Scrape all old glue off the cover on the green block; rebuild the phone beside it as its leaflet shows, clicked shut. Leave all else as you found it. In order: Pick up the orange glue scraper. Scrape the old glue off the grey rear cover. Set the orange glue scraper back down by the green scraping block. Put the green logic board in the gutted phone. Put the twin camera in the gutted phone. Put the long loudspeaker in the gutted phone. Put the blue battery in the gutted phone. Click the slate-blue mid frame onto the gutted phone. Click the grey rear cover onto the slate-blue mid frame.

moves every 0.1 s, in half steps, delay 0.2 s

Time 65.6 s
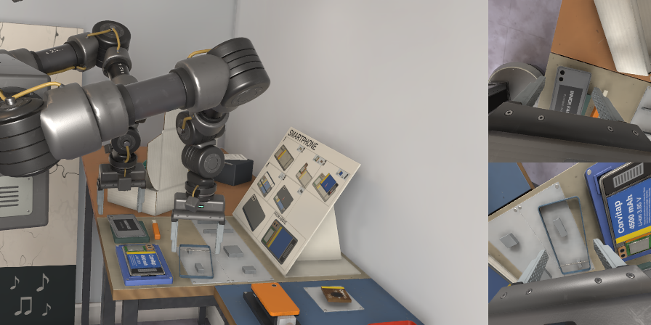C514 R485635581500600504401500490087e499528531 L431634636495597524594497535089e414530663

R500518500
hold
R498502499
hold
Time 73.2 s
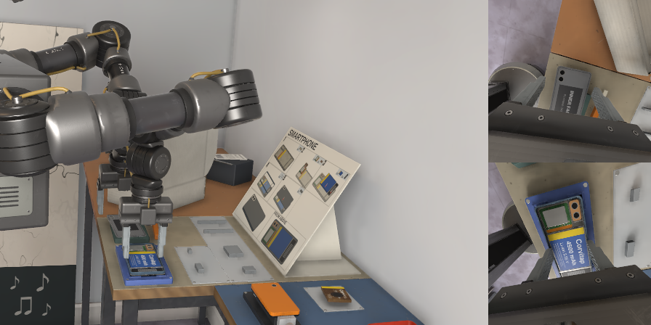C514 R457637572500600500596500530064e498540538 L431634636494597524594497535089e414529663

R500524500
hold
R501524498
hold
hold
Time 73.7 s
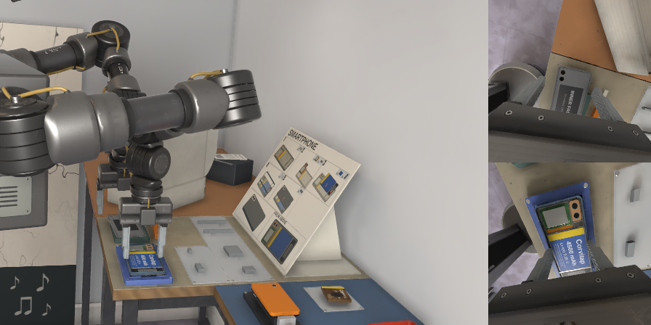C514 R457637572500600500596500530064e498541538 L431634636495597524594496535089e414530663

R501528498
R501530498
R501532498
R500532500
R500534500
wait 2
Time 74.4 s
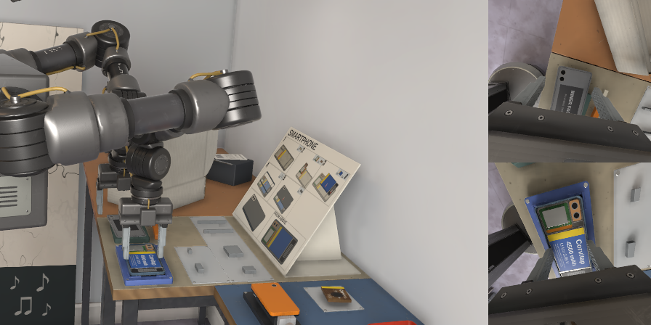C514 R457637572500600500595500530064e498541537 L431634636495597524594496535089e414530663

R500526500 L506508505500500503500
R500518500 L508516509504498505500e514504491
R500502500 L512524511505498506500
R500484500 L510528510505500506500
R500466500 L506526509504500505500
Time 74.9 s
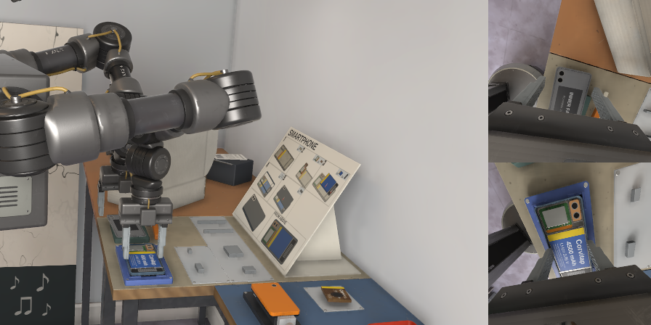C514 R457637572500600500595500530064e498541538 L431636637492596525593498536089e416530662

R498456499 L501518506
R498464499
R501476498 L499504502500500500500
hold
